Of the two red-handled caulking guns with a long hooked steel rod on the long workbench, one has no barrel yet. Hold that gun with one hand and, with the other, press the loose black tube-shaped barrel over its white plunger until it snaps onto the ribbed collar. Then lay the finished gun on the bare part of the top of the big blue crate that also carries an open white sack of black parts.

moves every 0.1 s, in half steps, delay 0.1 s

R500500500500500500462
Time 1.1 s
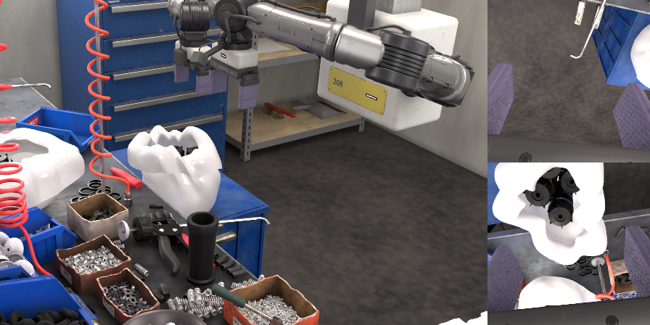C526 R479646670500600500558500419094e471611750 L505622586500600500441500581094e580588557

R501504490500494500500
R501510476502486502500
R501518460502476502500
R503526448502468502500
R504530440501464504500
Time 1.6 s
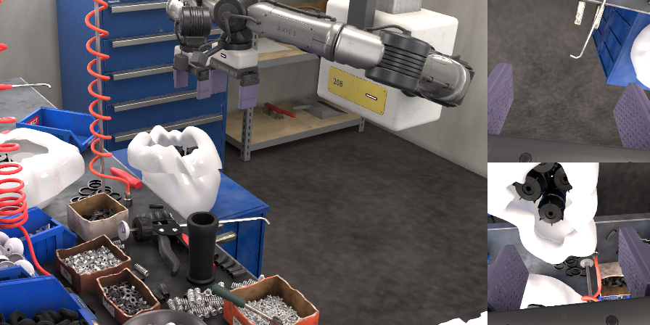C526 R479650662499600501570502429076e469612743 L505622586500600500441500581094e580588557

R504530438501462504500
R504528438501462504500
R504528440501462504500 L500500500500500500492
R504528440501462504500 L499508494
R504528438501462504500 L498520486500502500500
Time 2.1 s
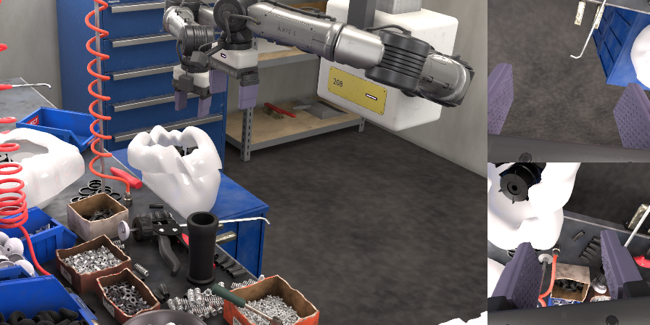C526 R480657647495600502590506456056e467615726 L505623586500600500441500581094e580588557

R504528438502462502500e502504436 L495532475
R504528438501462504500 L494538469500504500500
R504526440501462504500 L492544465e504526486
R504528438501462504500 L493548463500504500500e504520486
R502530438501464504500 L491552459500504500500
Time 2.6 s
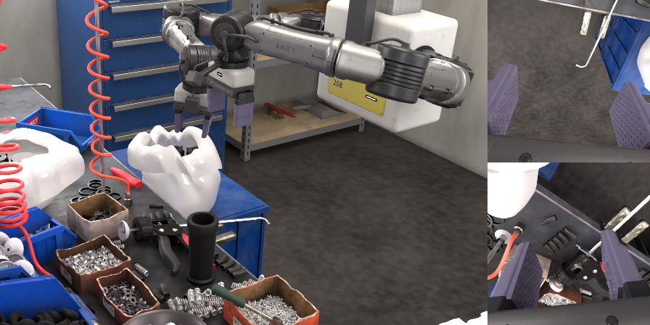C526 R482664631491600501599509489056e468617710 L503633578500600500444500583086e581594554

R504530438501464504500 L491556459500504500500
R504528440502462502500 L491552461500504502500
R504528438501462504500 L493552461500504502500
R504528438501462504500 L493552459500504500500
R504528438501462504500 L491552457500504500500
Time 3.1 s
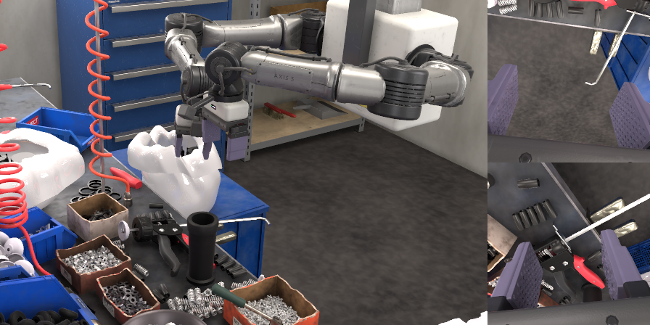C526 R483672615488599500597512523056e472621695 L501646567500600500447500585086e581603552

R504528438501462504500 L491554459500506500500
R504528440501464504500 L491552461
R504528438501464504500 L493550463498504500500e494522499
R504528438501462504500 L494546465e496518499
R503524444501466504500 L494540469500504502500
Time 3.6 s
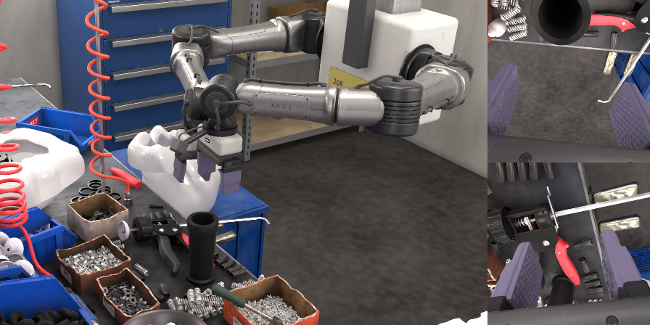C526 R484679599485599497583514553056e479625680 L499659557500600500450500587086e580609551

R502520454500472502500 L494536471
R502514470500482502500 L496524481500502500500
hold
L500502500
R500500502500500500500
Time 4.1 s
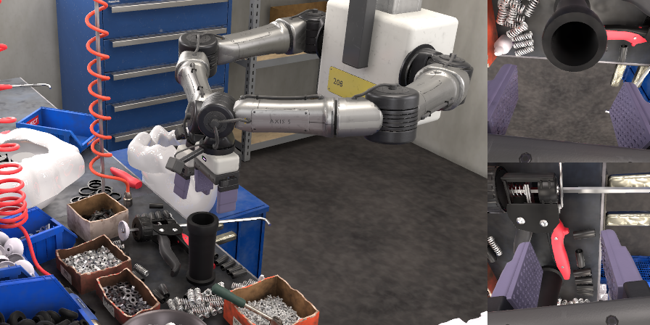C526 R484682592484599496575515565056e482626675 L498664553500600500452500587086e580613551

hold
R500500500
L489514494
L470538486
L466558485
L477560491
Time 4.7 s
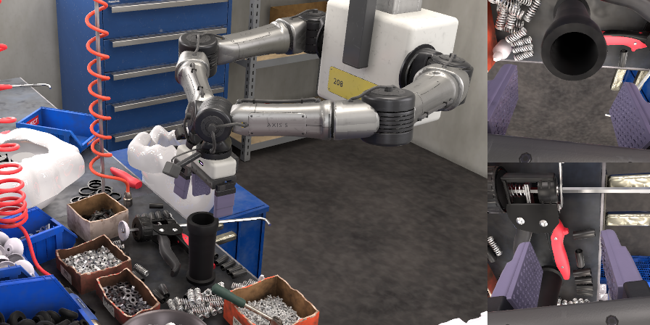C526 R484682592484599496575515565056e482627675 L495669551500600500451500587086e575617554

L493558495
L500558498e498522504
L500554500
L498548500
L498532500
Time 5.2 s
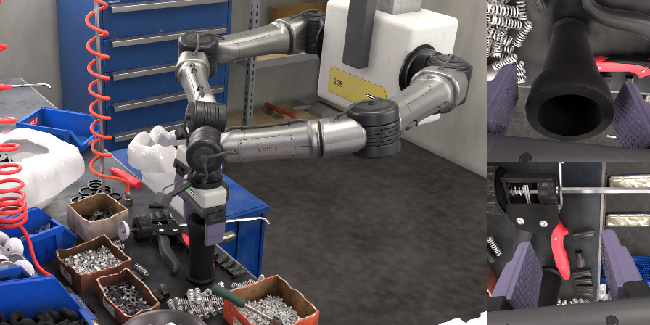C526 R484682592484599496575515565056e482627675 L493684550500600500451500587086e573624556

L500514500
hold
L500500500500500500460
L500500500500500500460
L500500502500500500460
hold
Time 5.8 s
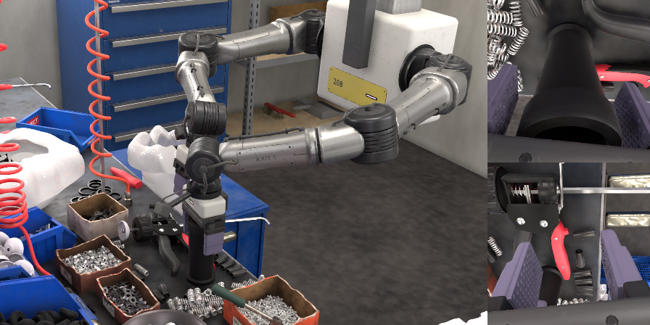C526 R484682592484599496575515565056e482627675 L493687550500600500451500587086e573625556

hold
L500500500500500500460
L500500500500500500460
L500500500500500500490
L500500500500500500490
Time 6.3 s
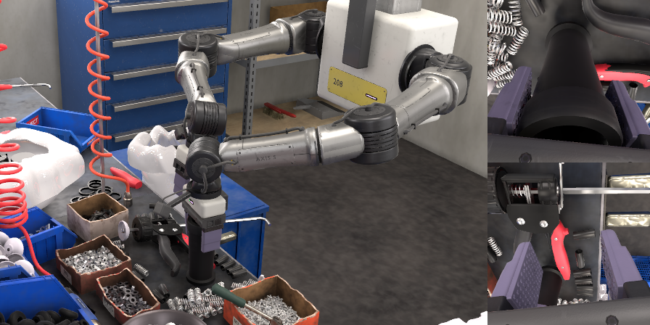C526 R484682592484599496575515565056e482627675 L493687550500600500451500587064e573625556

L500500500500500500490
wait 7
R500500500500500500476 L500476500
L500448498
L505418495506500503500
R501504494 L516412488511500506500
R506522467 L529422480521500511500
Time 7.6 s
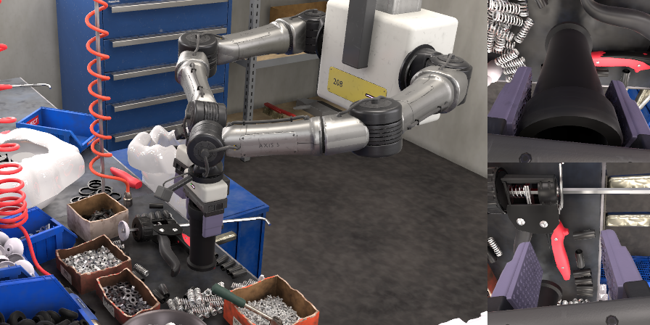C526 R484683592484599496575515565050e482627675 L494673549498600504451496587064e576619553

R514542437 L538440475528500514500e559484463
R519554418500502500500 L544460469532500516500e565498462
R517554417 L544470469532500518500e567508464
R511556433 L544478471532502516500
R506558450 L542478471532502516500
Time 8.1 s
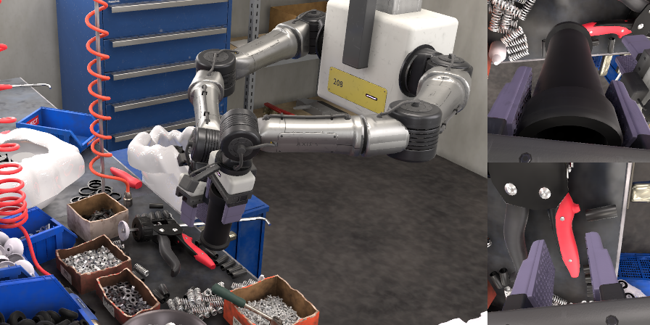C526 R488695575485599496575514564032e498635657 L505662543484594529455467583064e592619544

R500558470 L542478471532500516500
R496554485 L542478471532500516500
R493546495 L542476471532500516500
R492534499 L542478471530500516500
R496518498 L536480474526500514500
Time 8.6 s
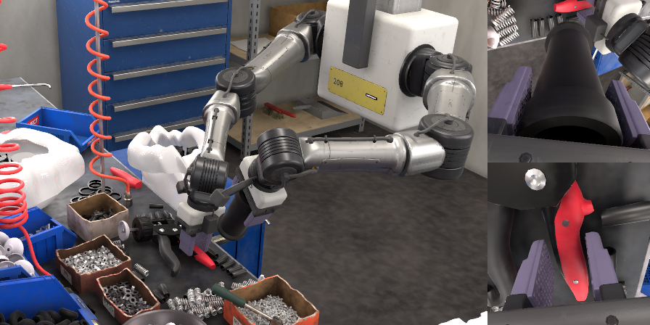C526 R487708571485599496575514564032e509643651 L516656535471579554462439569064e605624540

L529484480521500511500
L515490490511500507500
R498500502 L504496497504500502500
hold
R498500500500502500468
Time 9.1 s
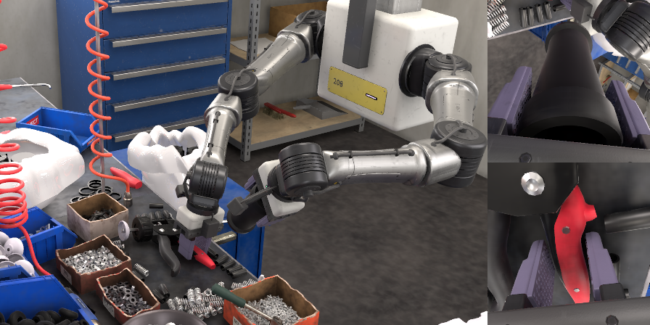C526 R487709571484599496575515564032e509643650 L520654533467572561466431563064e609626539

hold
R502500500500500500500
R502500500
hold
hold
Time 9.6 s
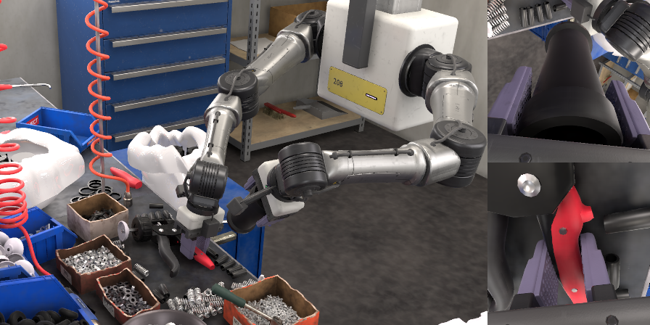C526 R487709571484599496576515564024e509643650 L520654533467572561465431563064e609626539

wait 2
R500478500
R500454500
R500426502500496498500e464452515
R503410506501490496500 Le502496500
R508400513499480494500
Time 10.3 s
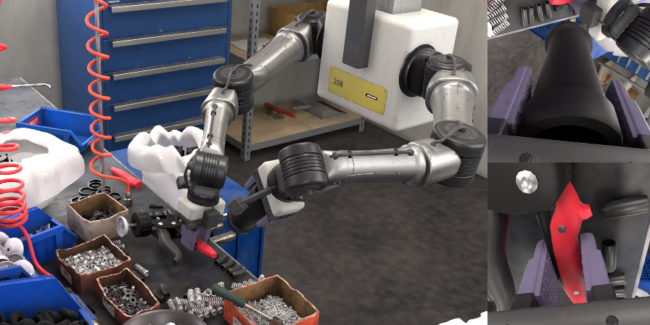C526 R487699571486599495575514565023e502635654 L520654533467572561465431563064e609626539

R516400520495472491500
R521406525495468489500
R523412527496466487500
R523418525496464487500
R523422525496464487500 L500500498502500500500
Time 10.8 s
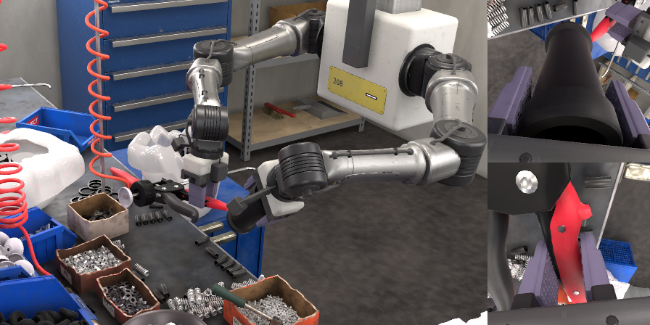C526 R492675576497599488557512581023e489625665 L520654533467572561465431563064e609625539

R523432525496466487500 L504502502506500503500
R523440525494466487500e476476531 L509502505509500505500
R523446525494464487500 L515504508515500508500
R523452527494464487500 L519504509517500510500
R521458525496466487500 L521506511519500510500
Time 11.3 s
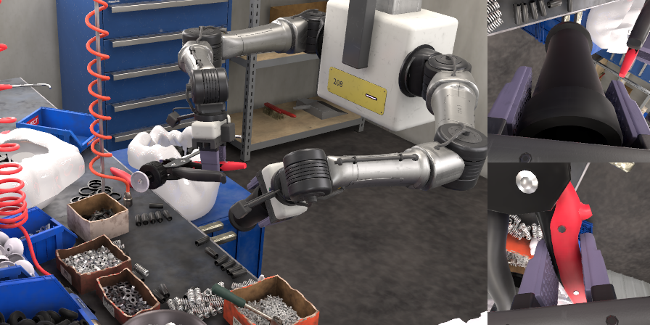C526 R498659583514598484530512595023e483621672 L522655534464565567468424557064e613629538

R521464525495466489500 L523504509521500511500
R521466525493466489500 L523506511523502511500e525518497
R521468527494466487500 L523506509523500511500
R519470527496466487500 L521506509523500511500
R521474525495464489500 L521506509521500511500
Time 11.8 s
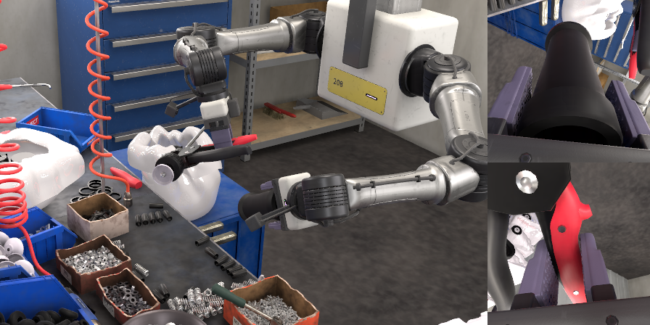C526 R504651590530594485502515599023e480621677 L528657537459548577476412542064e620634538

R521474525493466489500 L523504509521500513500
R521476527494466487500 L523506509523500513500
R521478527494466487500 L523506509523500511500e522538505
R521480527493466489500 L523506511521502511500e521544509
R521480527493466489500 L523504509521502511500e523544511
